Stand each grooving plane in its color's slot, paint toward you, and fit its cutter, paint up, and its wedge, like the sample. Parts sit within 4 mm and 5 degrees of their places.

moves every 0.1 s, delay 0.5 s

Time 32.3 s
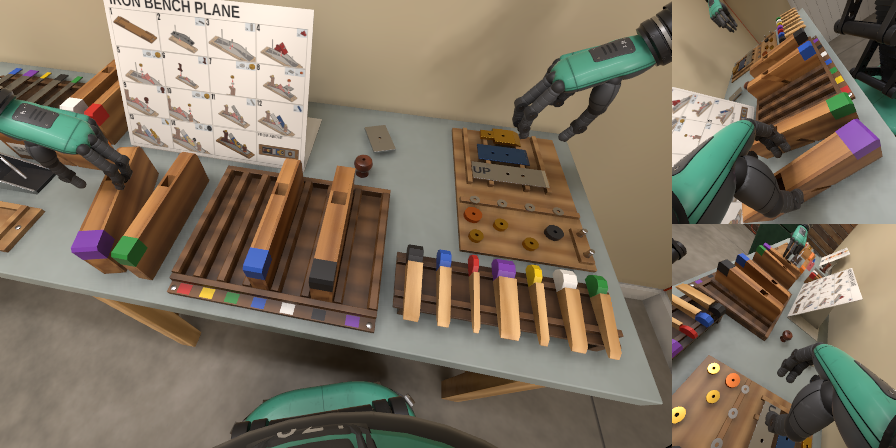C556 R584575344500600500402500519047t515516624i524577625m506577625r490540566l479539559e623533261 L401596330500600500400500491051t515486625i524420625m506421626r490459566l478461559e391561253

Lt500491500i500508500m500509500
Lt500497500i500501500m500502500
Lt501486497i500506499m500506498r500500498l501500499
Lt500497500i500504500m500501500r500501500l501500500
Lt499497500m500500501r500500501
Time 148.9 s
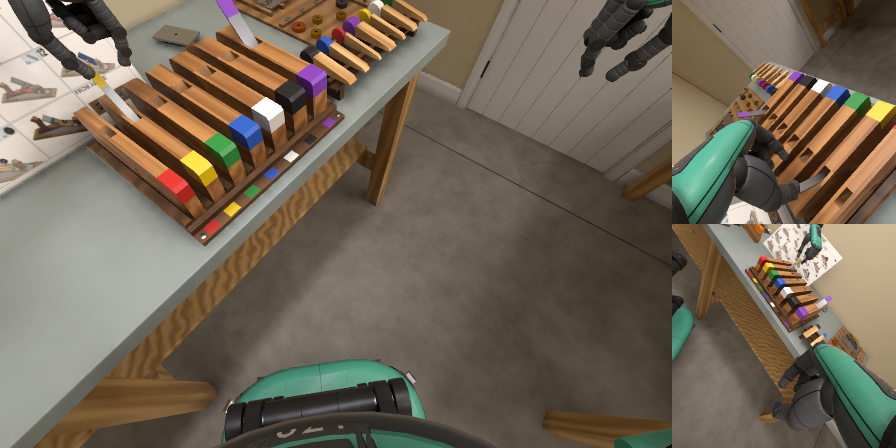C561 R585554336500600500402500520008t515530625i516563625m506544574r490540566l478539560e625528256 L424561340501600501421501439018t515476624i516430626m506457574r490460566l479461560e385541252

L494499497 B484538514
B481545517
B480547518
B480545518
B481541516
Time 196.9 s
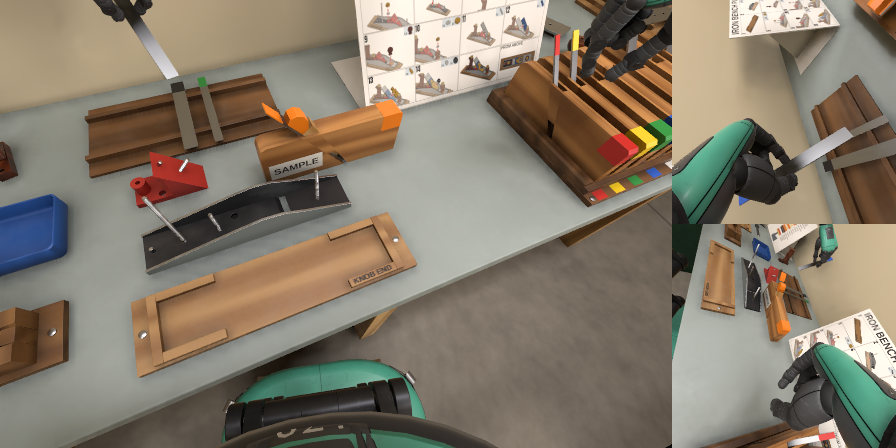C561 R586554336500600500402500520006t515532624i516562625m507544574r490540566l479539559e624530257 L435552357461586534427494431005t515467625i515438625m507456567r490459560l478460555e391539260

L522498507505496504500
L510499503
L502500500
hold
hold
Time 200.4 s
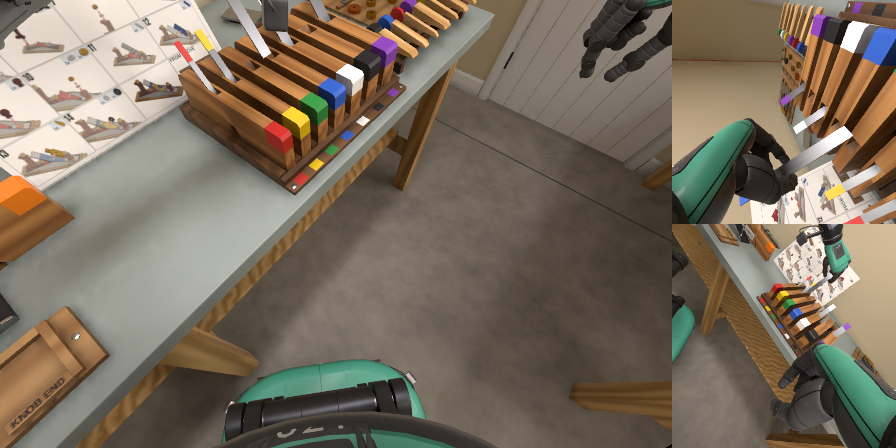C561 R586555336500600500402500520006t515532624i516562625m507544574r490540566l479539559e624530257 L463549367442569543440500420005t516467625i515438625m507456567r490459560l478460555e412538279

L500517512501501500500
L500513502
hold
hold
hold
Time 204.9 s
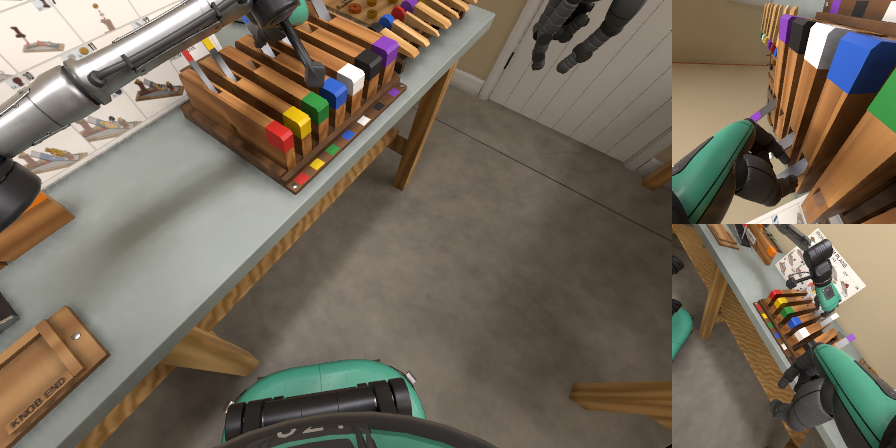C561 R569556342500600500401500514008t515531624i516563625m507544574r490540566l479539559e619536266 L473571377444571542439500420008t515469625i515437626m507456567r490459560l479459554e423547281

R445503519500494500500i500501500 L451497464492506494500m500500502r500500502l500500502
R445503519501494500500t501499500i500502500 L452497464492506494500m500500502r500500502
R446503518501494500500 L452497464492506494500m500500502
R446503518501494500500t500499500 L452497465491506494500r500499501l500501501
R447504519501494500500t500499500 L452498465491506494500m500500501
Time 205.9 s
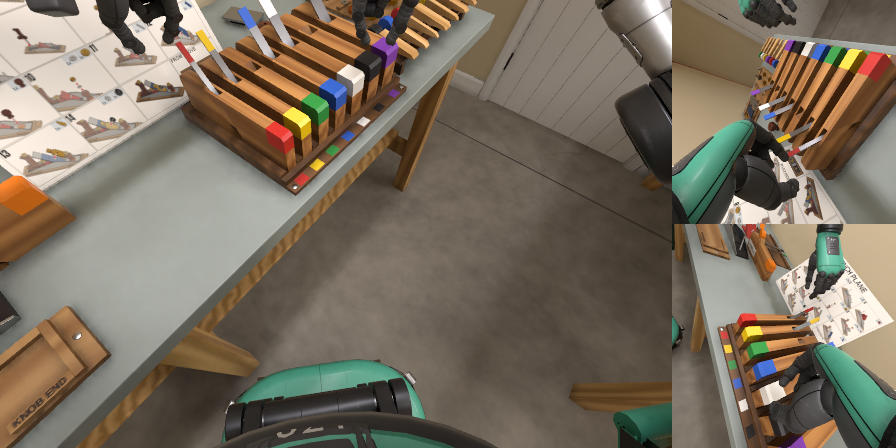C561 R514560361500600499400500492011t515528624i515566625m507544574r490540566l479539559e580540299 L437557347474593525426497433014t515473625i515433626m506456574r490460566l478460559e390544259

L452498464491505494500
R501500500 L452498465491506494500e490483468
L452498465492506494500
L454498466492506494500
L463499472493505495500
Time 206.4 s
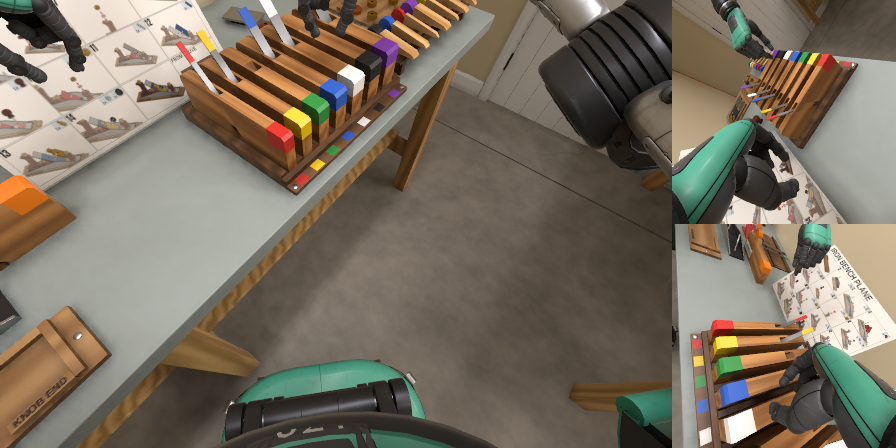C561 R498561366501600499401501486012t515528624i515566625m507544574r490540566l479539559e560534304 L414556329486598516419498442014t515473625i515433626m506456574r490460566l479461559e379541238

L473500480495503497500
L485501489497501499500
L494500495
L499500499499500500500
hold
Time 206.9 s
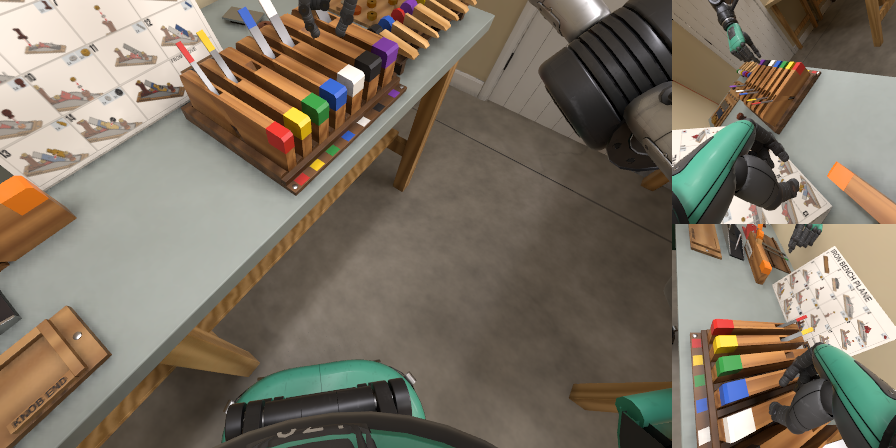C561 R497561366500600500401500486012t515528624i515566625m507544574r490540566l479539559e560534304 L392554311498600504413500451014t515473625i515433626m506456574r490460566l479461559e374533223

L500500500
hold
hold
R500499501
hold
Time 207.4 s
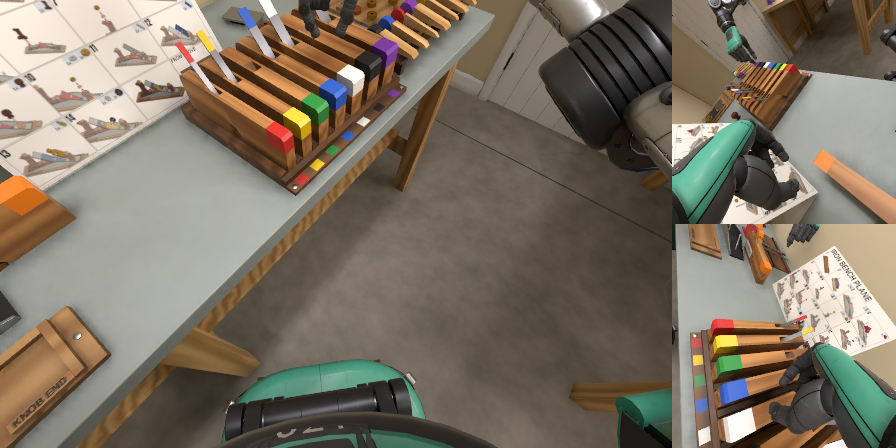C561 R497562366500600500401500486012t515528624i515566625m507544574r490540566l479539559e560534304 L387555307500600500412500452014t515473625i515433626m506456574r490460566l479461559e373531220

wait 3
B500500505
B500501516
B499503529
B498504540
B498505551
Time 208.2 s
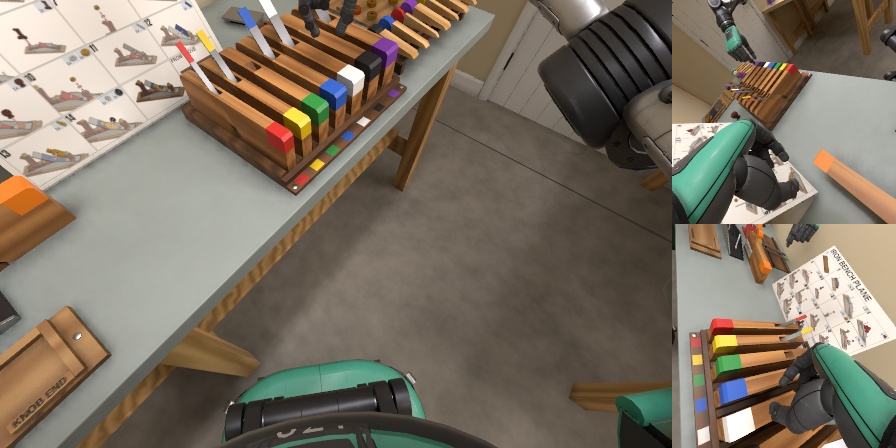C561 R497561366500600500401500486012t515528624i515566625m507544574r490540566l479539559e560534304 L387555307500600500412500452014t515473625i515433626m506456574r490460566l479461559e374531220

B498505561
B498506569
B497507575
B497508580
B497508583
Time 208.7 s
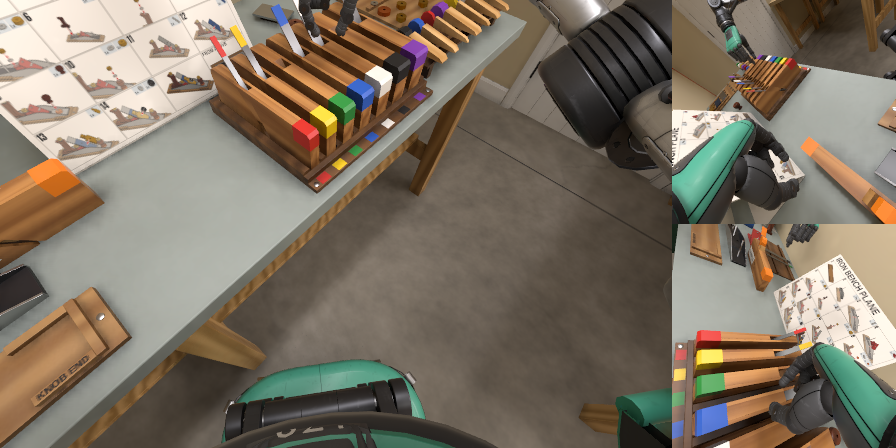C561 R497562366500600500401500486012t515528624i515566625m507544574r490540566l479539559e562534303 L387555307500600500412500452014t515473625i515433626m506456574r490460566l479461559e374531222

B497508585
B496508584
B497508581
B497507575
B498506569
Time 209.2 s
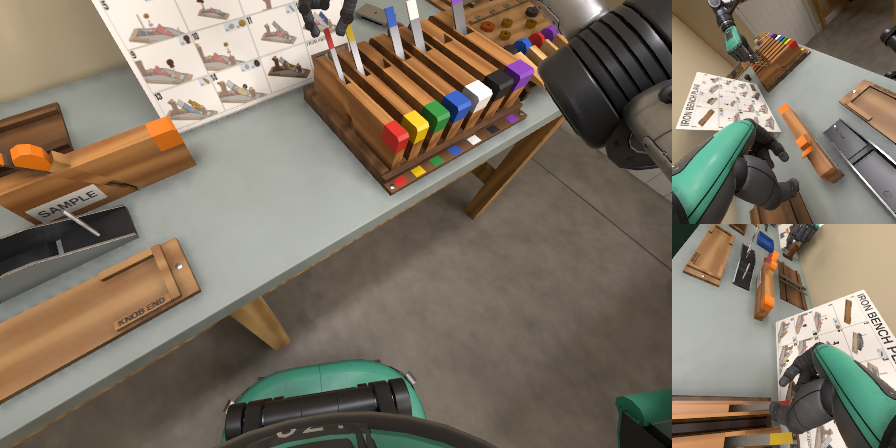C561 R497562366500600500401500486012t515528624i515566625m507544574r490540566l479539559e563534302 L387555307500600500412500452014t515473625i515433626m506456574r490460566l479461559e374531224

B497505561
B498505552
B498504541
B500503529
B500502517
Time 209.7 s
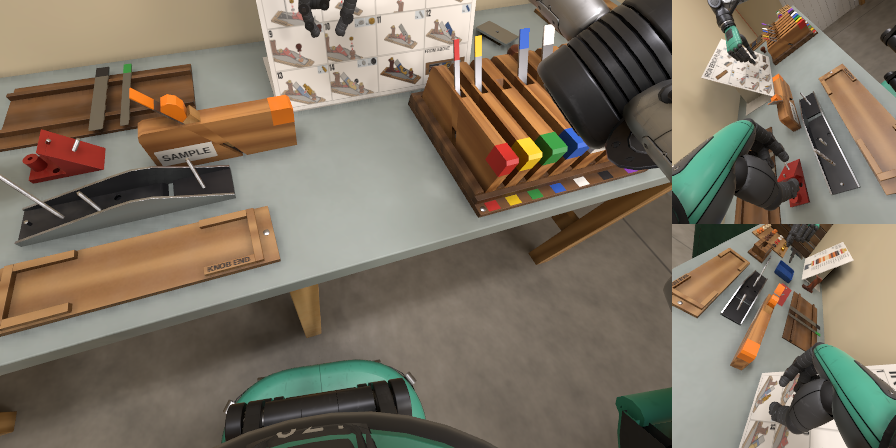C561 R497561366500600500401500486012t515528624i515566625m507544574r490540566l479539559e563534303 L387555307500600500412500452014t515473625i515433626m506456574r490460566l479461559e374531223

B501503506
B504509501
B510519499
B516531499
B521541499
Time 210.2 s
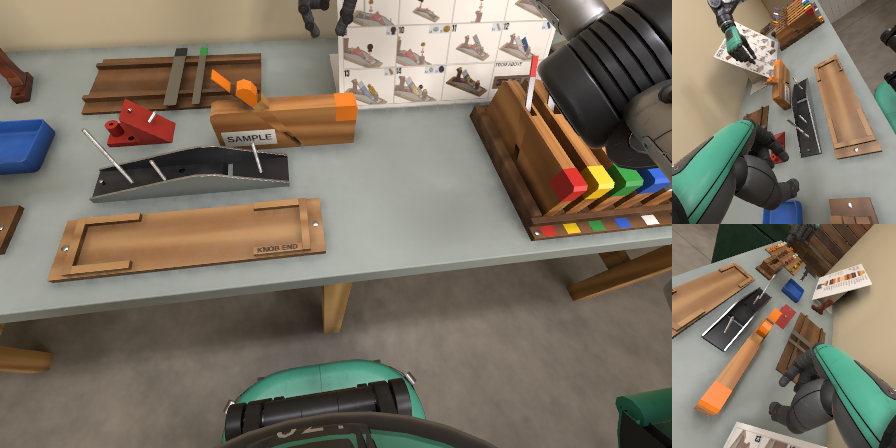C561 R497561367500600500401500486012t515528624i515566625m507544574r490540566l479539559e561534304 L387555307500600500412500452014t515473625i515433626m506456574r490460566l479461559e374531221

B525550500
B529556500
B531560499
B532561499
B531561499
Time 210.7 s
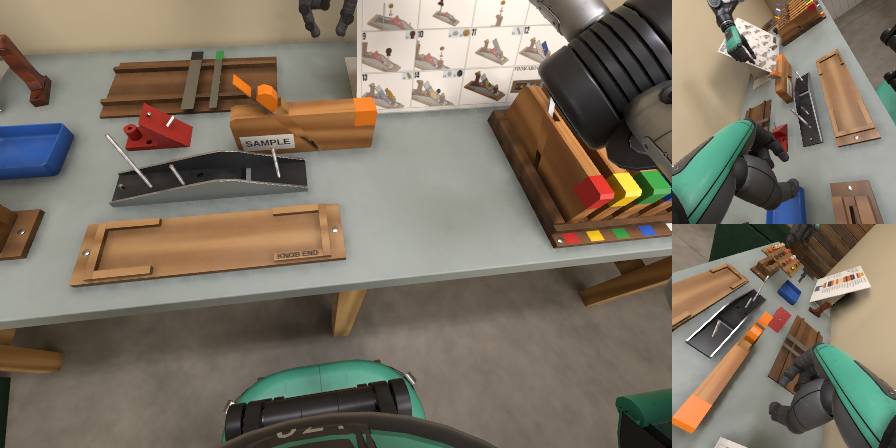C561 R497561367500600500401500486012t515528624i515566625m507544574r490540566l479539559e561534303 L387554307499600500412500452014t515473625i515433626m506456574r490460566l479461559e375531220

B530559500
B527554500
B523546500
B519537500
B514526500
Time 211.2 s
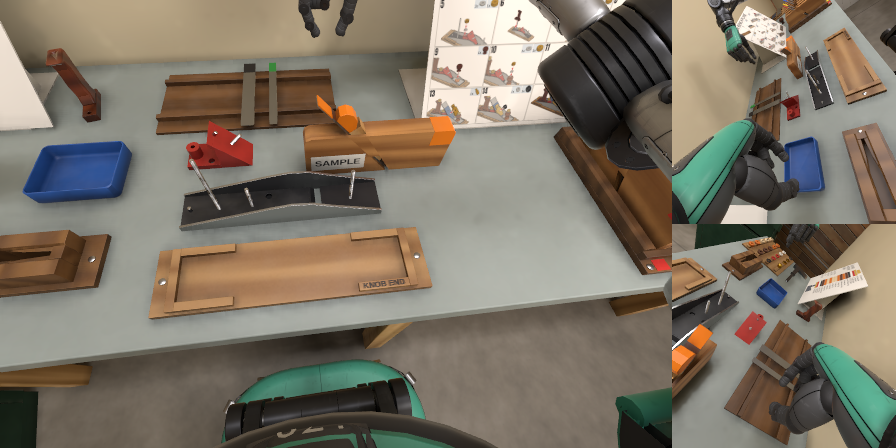C561 R497561366500600500401500486012t515528624i515566625m507544574r490540566l479539559e563534302 L387555307500600500412500452014t515473625i515433626m506456574r490460566l479461559e377531219

B508515500
hold
hold
hold
hold
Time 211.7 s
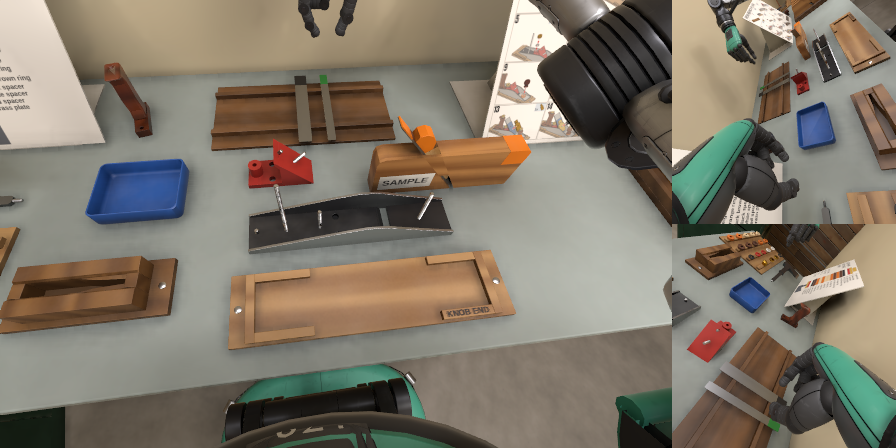C561 R498561366500600500401500486012t515528624i515566625m507544574r490540566l479539559e562534303 L387555307500600500412500452014t515473625i515433626m506456574r490460566l479461559e376531219

hold
hold
hold
hold
R502509500
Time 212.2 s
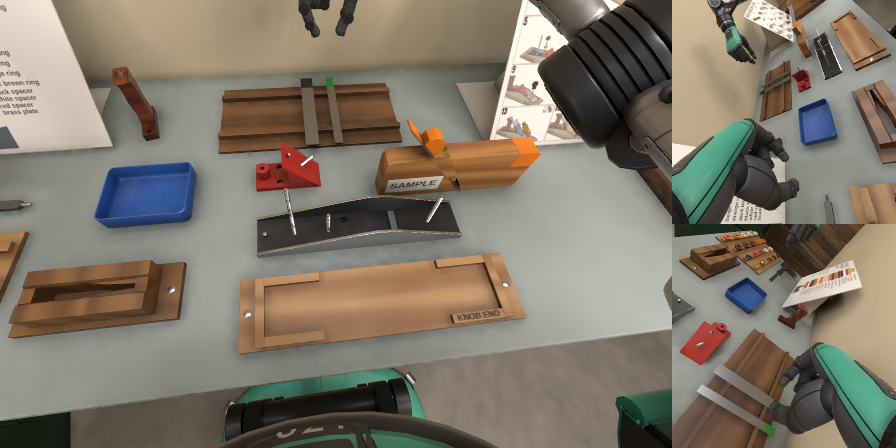C561 R497561367500600500401500486012t515528624i515566625m507544574r490540566l479539559e560534304 L387554307500600500412500452014t515473625i515433626m506456574r490460566l479461559e373531220

R503520501
R505532501
R505538502500501500500
R506542501
R506540501
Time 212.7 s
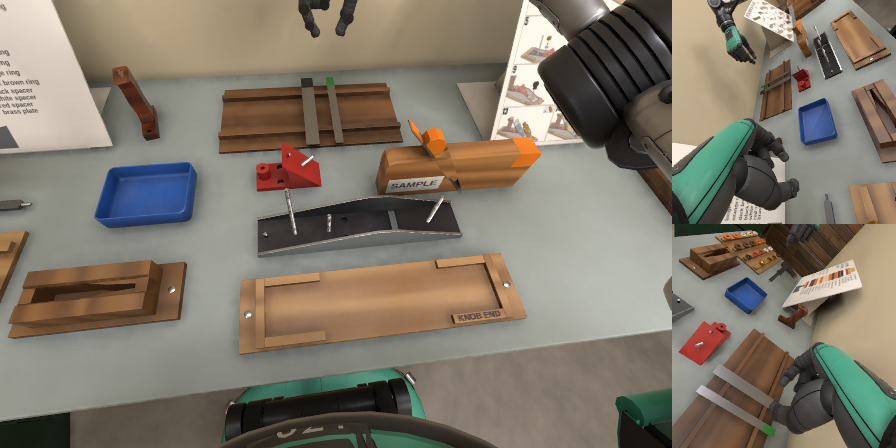C561 R497561367500600500401500486012t515528624i515566625m507544574r490540566l479539559e560534304 L387555307500600500412500452014t515473625i515433626m506456574r490460566l479461559e373531220

R506533501
R504525501
R502514501
hold
hold
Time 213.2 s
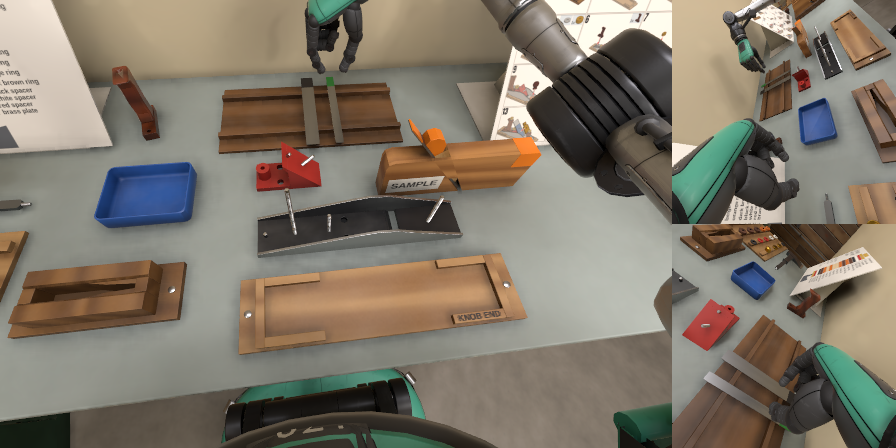C561 R500579367500600500401500487012t515528624i515566625m507544574r490540566l479539559e562542302 L387555307500600500412500452014t515473625i515433626m506456574r490460566l479461559e373531220

hold
hold
hold
R499499499
hold
hold
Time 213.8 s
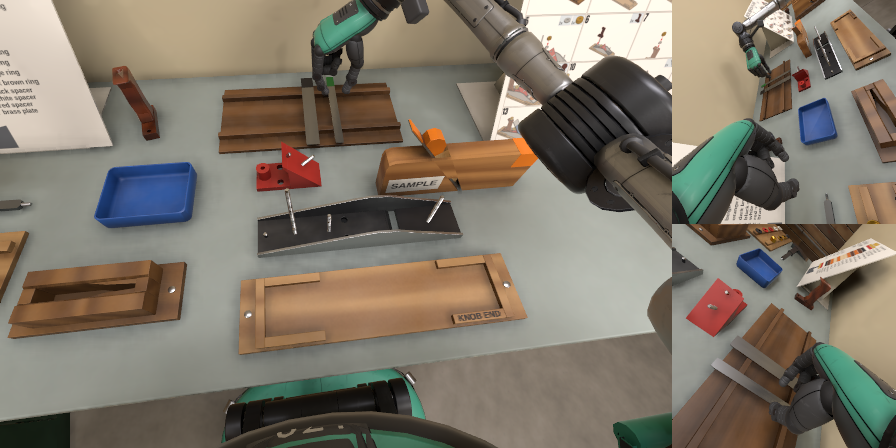C561 R501588367500600500401500487012t515528624i515566625m507544574r490540566l479539559e562547301 L387555307500600500412500452014t515473625i515433626m506456574r490460566l479461559e374531220

hold
R499509500500501500500
R499519499
R499523498
R500519499
R500511500
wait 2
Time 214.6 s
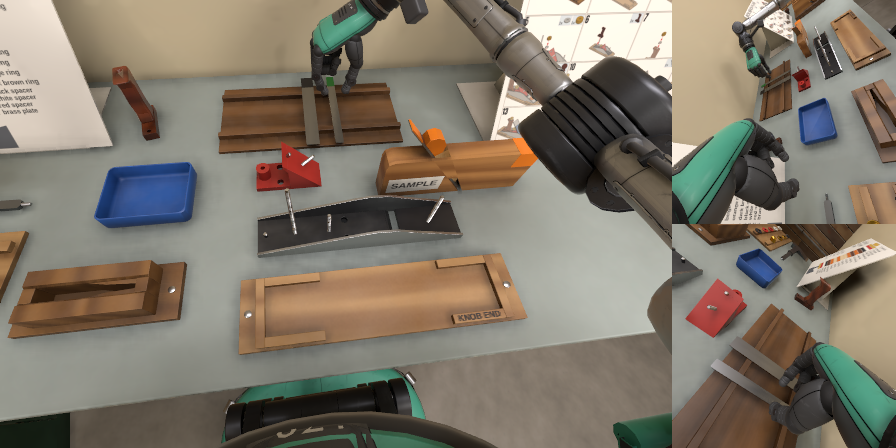C561 R501589367500600500401500487012t515528624i515566625m507544574r490540566l479539559e562547301 L387555307500600500412500452014t515473625i515433626m506456574r490460566l479461559e374531220

Rt500503500i500498500
Rt500505500i500496500
Rt500505500i500496500
Rt500505500i500495500
Rt500504500i501495500
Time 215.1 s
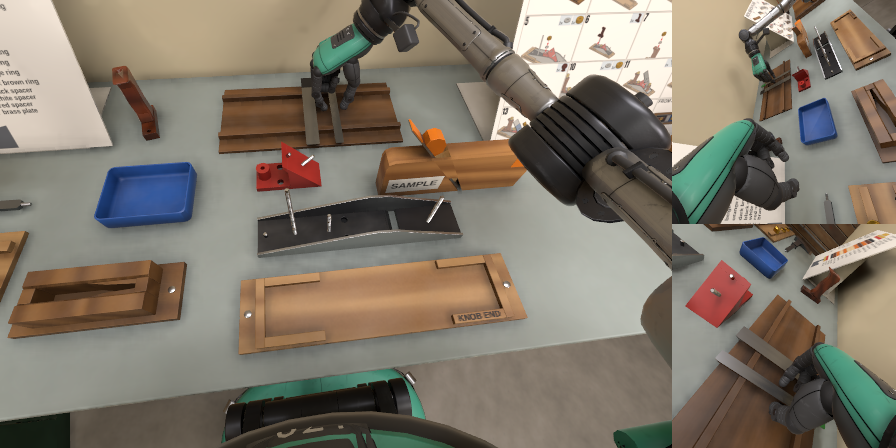C561 R500597367500600500401500488012t515528624i515566625m507544574r490540566l479539559e562550300 L387555307500600500412500452014t515473625i515433626m506456574r490460566l479461559e374531220

Rt499500500i501495500
Rt500503499i500497499
Rt500506498i500496498m500500497r500500498l500501498
Rt501508498i501495498r500500497l501500497
Rm500500497r500500497l501500497
Rm500500497r500500497l500500498
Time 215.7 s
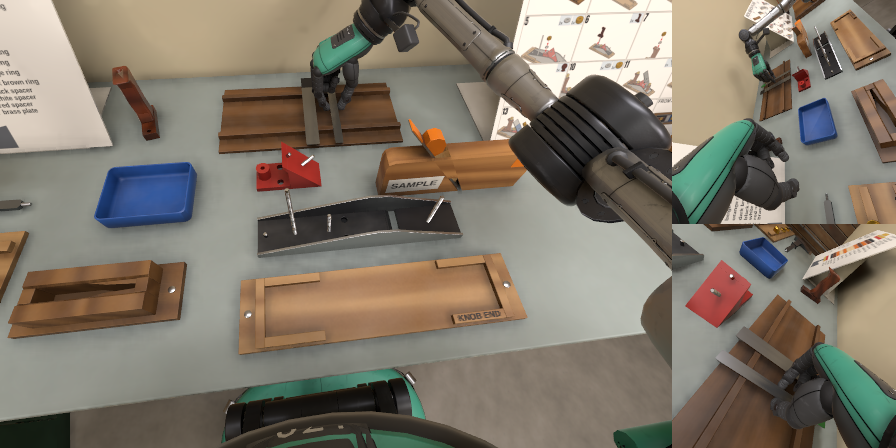C561 R501597367500600500401500488004t515533625i516561626m507544574r490540566l479539559e562550300 L387555307500600500412500452014t515473625i515433626m506456574r490460566l479461559e373531220

Rm500500497l500501498
hold
Rm500500498r500501499
R500494499
R500485499
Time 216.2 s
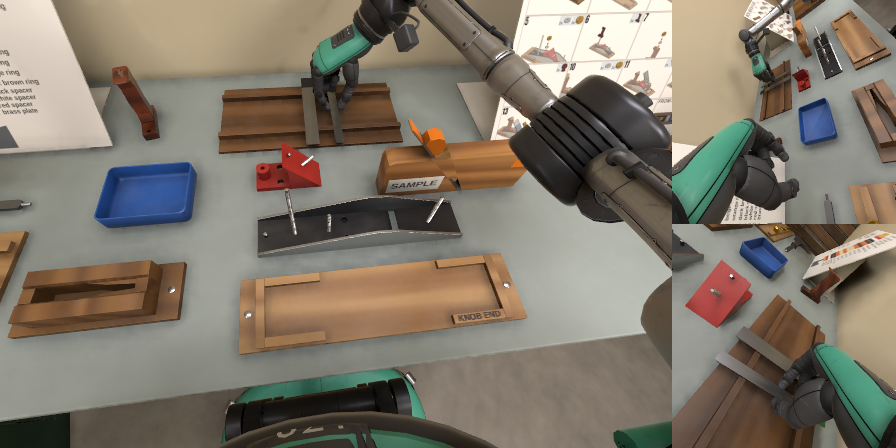C561 R501597367500600500401500488003t515534624i516560625m507544571r490540563l479539557e562550300 L387555307500600500412500452014t515473625i515433626m506456574r490460566l479461559e373531220

R502472496503499501500e515493500
R505460489507498502500e529495497
R508452483510496503500e538497494
R510449479512496503500
R512448479513495503500
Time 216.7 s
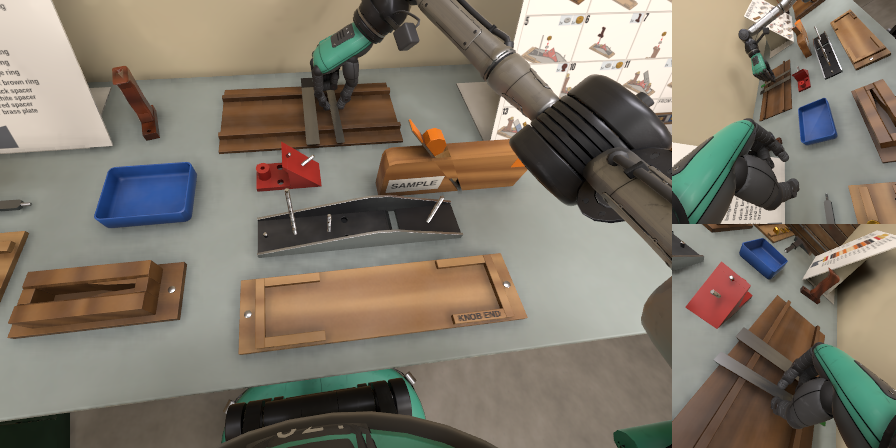C561 R501596367500600500401500488003t515534624i516560625m507544567r490541561l479540555e562550300 L387555307500600500412500452014t515473625i515433626m506456574r490460566l479461559e374531220

R515448479513495504500
R524453481513495504500
R536462486513495504500
R547473492512496503500
R554485498509496503500
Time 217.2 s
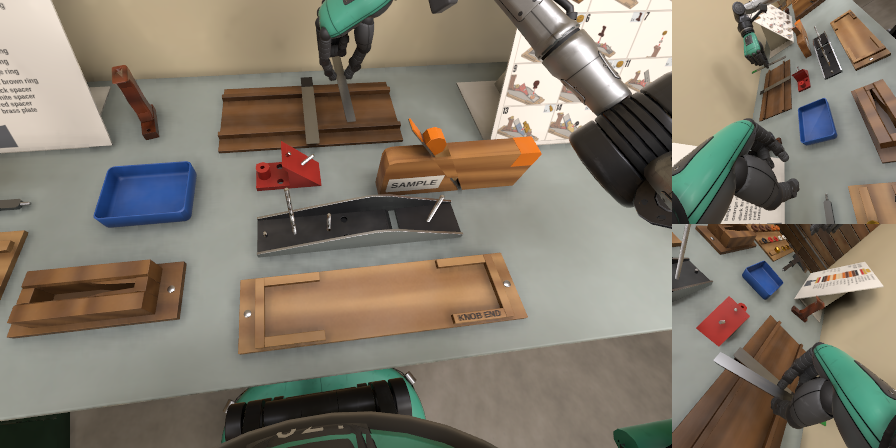C561 R504574361496599515401499483003t515534624i516560625m507544567r490541561l479540555e576548298 L387554307500600500412500452014t515473625i515433626m506456574r490460566l479461559e373531220

R557493501508497502500
R559496502508497502500e533496473
R559496502508497502500e530494472
R558496503507497502500e526494474
R558497503507497502500e522494475
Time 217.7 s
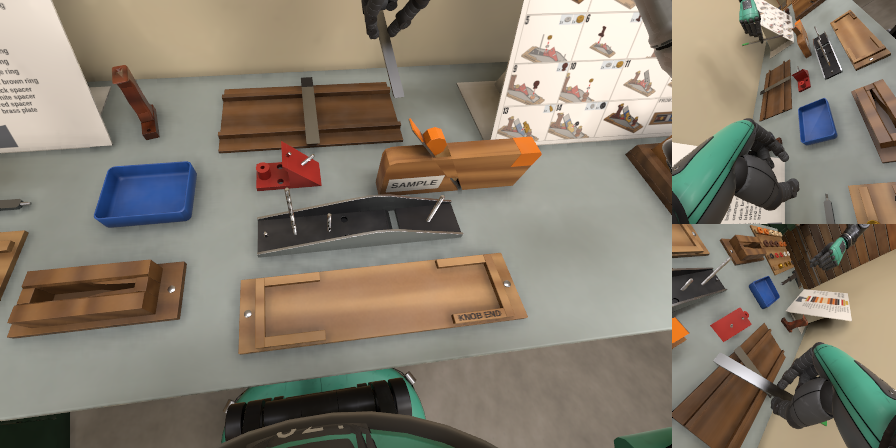C561 R520554355488592537403497475003t515534624i516560625m507544567r490541561l479540555e594546291 L387554307500600500412500452014t515473625i515433626m506456574r490460566l479461559e373531220

R558498503507497501500
R558496503508497501500
R557497502508498502500
R557497502508498502500
R557497502508497502500
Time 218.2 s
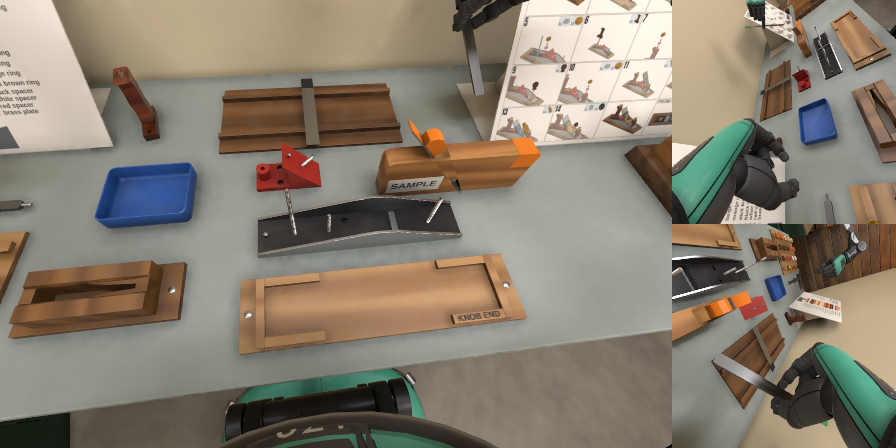C561 R549552357482585549405497469003t515534624i516560625m507544567r490541561l479540555e610544277 L387555307500600500412500452014t515473625i515433626m506456574r490460566l479461559e373531220

R557497503508497501500
R557497503507497501500t502506499e503493497
R550497502506498501500
R539498502505499501500
R524498501504499501500
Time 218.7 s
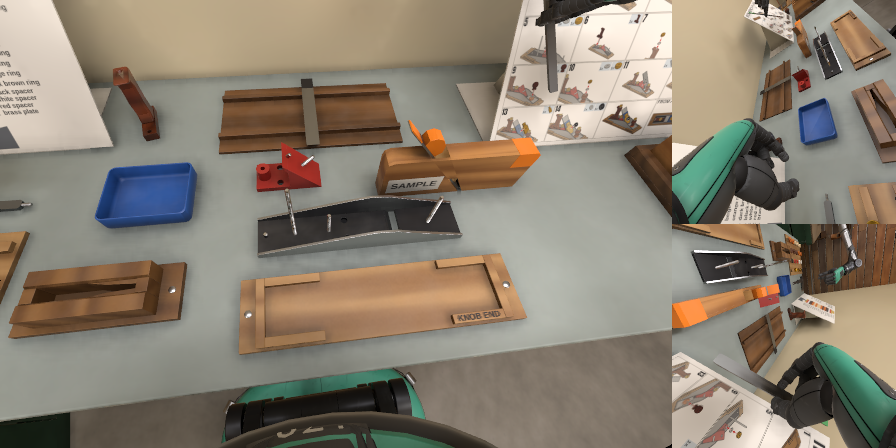C561 R578551359476577560406498465003t515534624i516560625m507544567r490541561l479540555e618542266 L387555307500600500412500452014t515473625i515433626m506456574r490460566l479461559e373531220

hold
hold
R499500500
hold
hold
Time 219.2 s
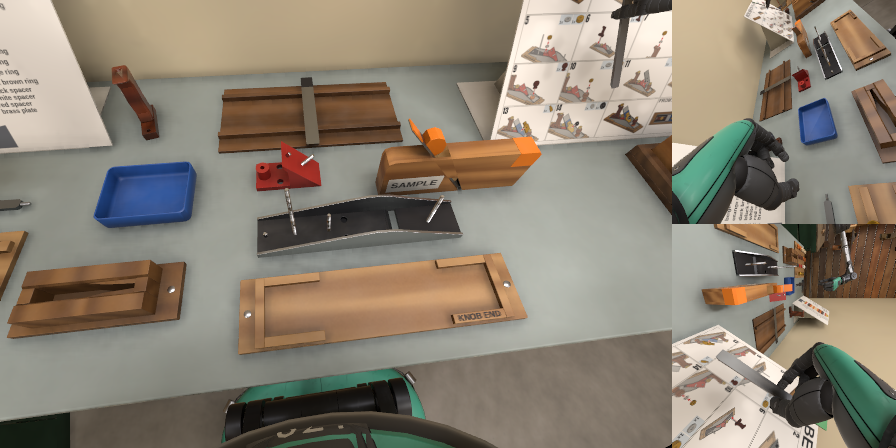C561 R603549361471568567408500461003t517534625i516560625m507544567r490541561l479540555e620539265 L387554307500600500412500452014t515473625i515433626m506456574r490460566l479461559e373531220

hold
Rt499506498 B499497495
B497488482
B493476464
B490464448
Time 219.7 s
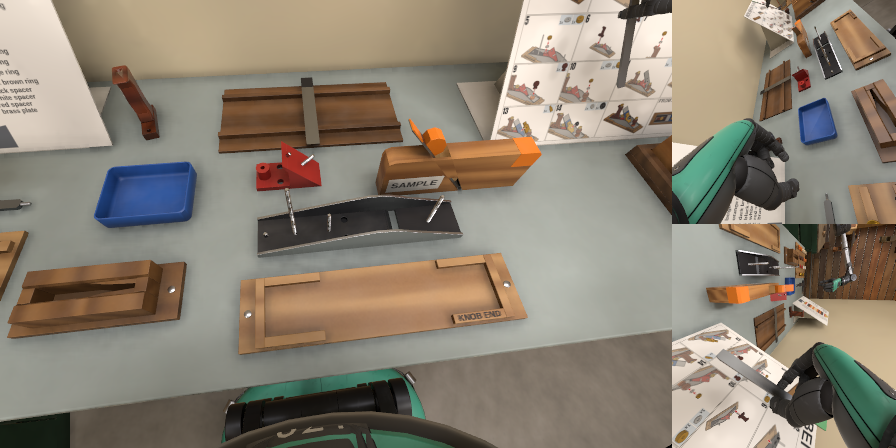C561 R604549361471568568408500461003t517534625i516560625m507544567r490541561l479540555e619539265 L387554307500600500412500452014t515473625i515433626m506456574r490460566l479461559e373531220

B487457438
B487456435
R500499499500500500500 B487460439
B490468451
B494479469
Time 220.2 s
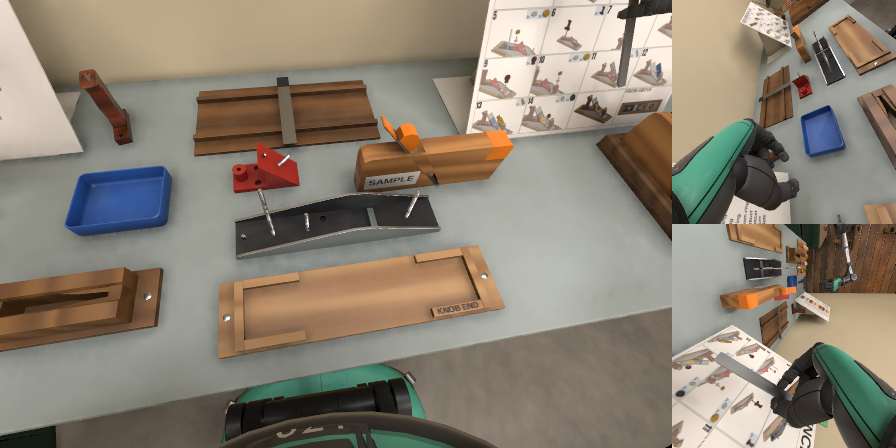C561 R604548361472568567408501461003t516534625i516560625m507544567r490541561l479540555e618539268 L387555307501600500412501452014t515473625i515433626m506456574r490460566l479461559e373531217

hold
hold
hold
hold
hold
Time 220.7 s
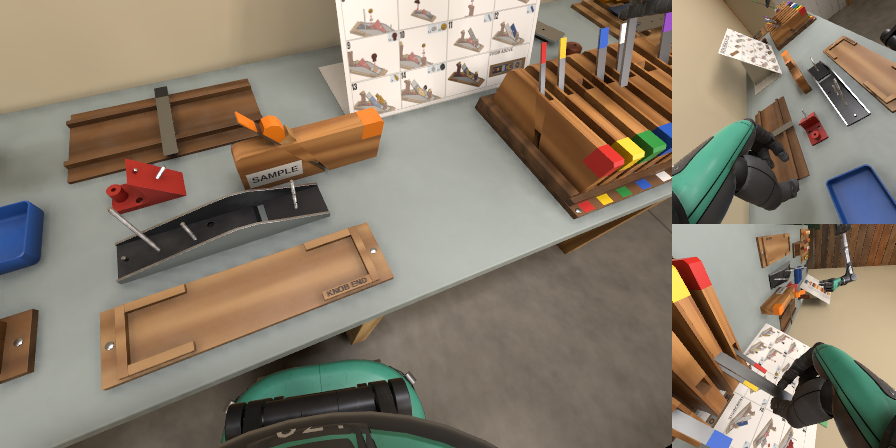C561 R604549361471568568408500461003t516534624i516560625m507544567r490541561l479540555e617539267 L387554307499600500412500452014t515473625i515433626m506456574r490460566l479461559e371531219

hold
hold
hold
hold
hold
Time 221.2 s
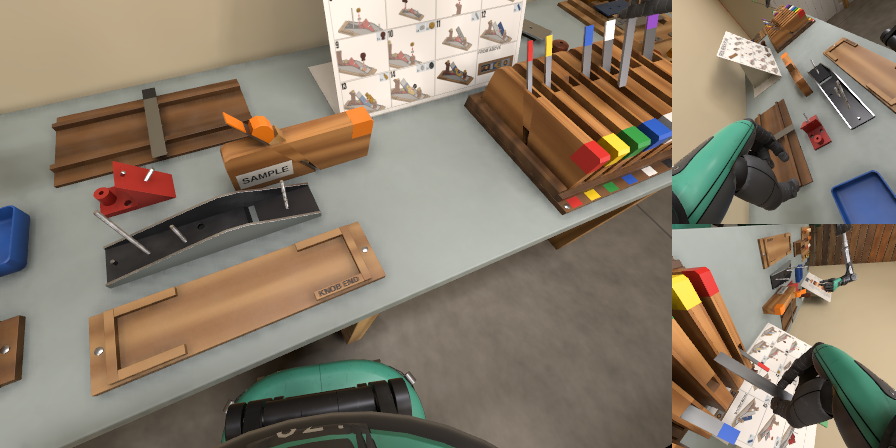C561 R604549361471568568408500461003t516534624i516560625m507544567r490541561l479540555e620539265 L387555307500600500412500452014t515473625i515433626m506456574r490460566l479461559e374531220

R500500510
R498500521
R494503534
R493506539
R495512528
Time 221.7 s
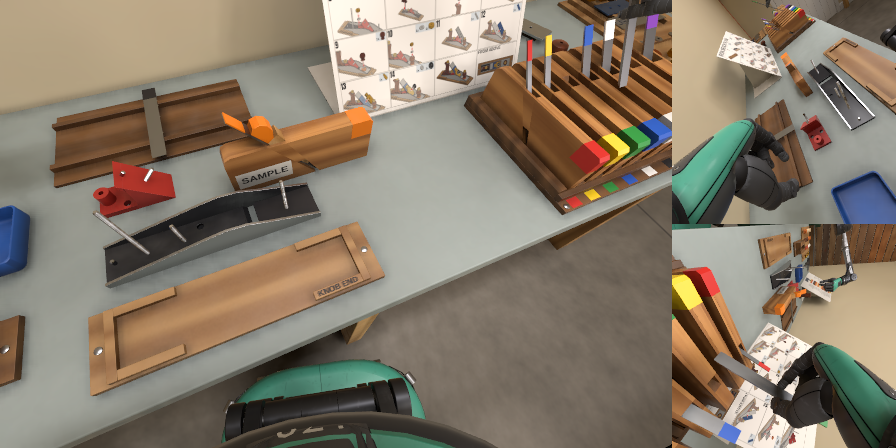C561 R604549361471568568408500461003t516534624i516560625m507544567r490541561l479540555e620539265 L387555307500600500412500452014t515473625i515433626m506456574r490460566l479461559e374531220

R498516512
R501513502
hold
R500500500
hold
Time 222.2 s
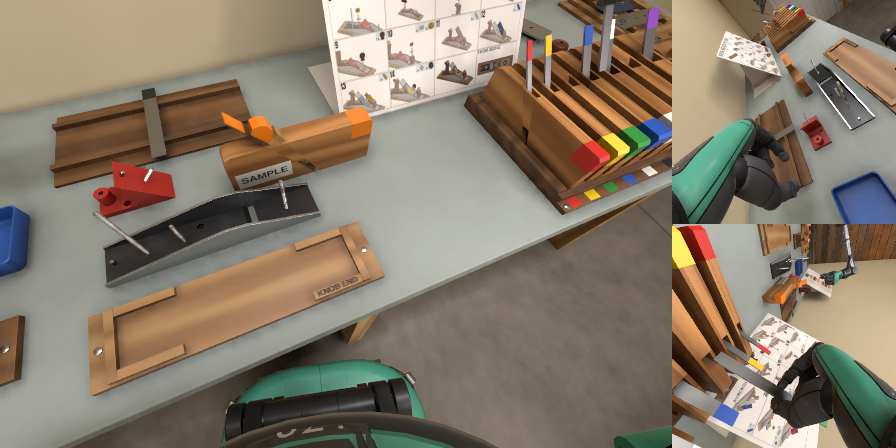C561 R602551374470568567408499460003t516534624i516560625m507544567r490541561l479540555e610537279 L387554307500600500412500452014t515473625i515433626m506456574r490460566l479461559e374531220

hold
R498503501
R495507503
R494508504
R495506504
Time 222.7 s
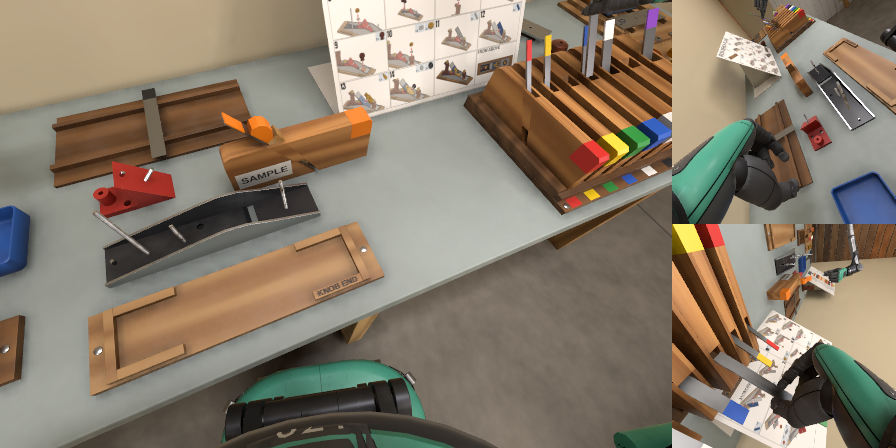C561 R601555376471568567408500461003t516534624i516560625m507544567r490541561l479540555e608538281 L387554307500600500412500452014t515473625i515433626m506456574r490460566l479461559e373531220

R496504502
R496503502
R497503501
R497503502
R497503502
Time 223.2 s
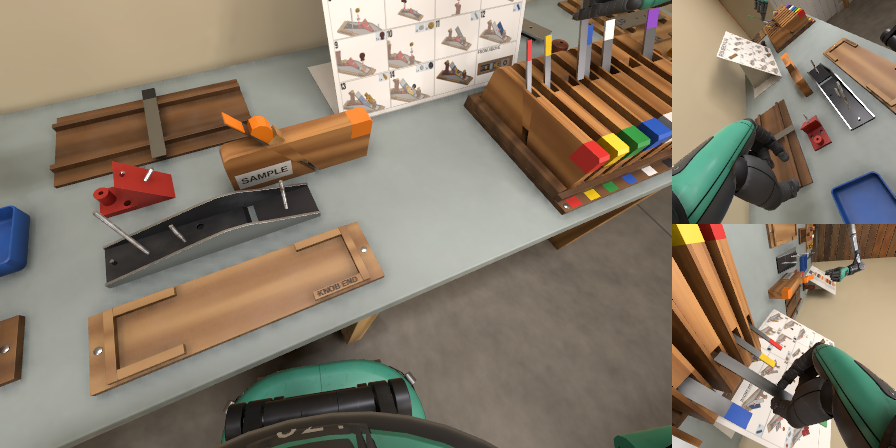C561 R600558377471568567408500461003t516534624i516560625m507544567r490541561l479540555e607539282 L387554307500600500412500452014t515473625i515433626m506456574r490460566l479461559e373531220

R497503501
R498504499
R501505497
R503506495
R504506494
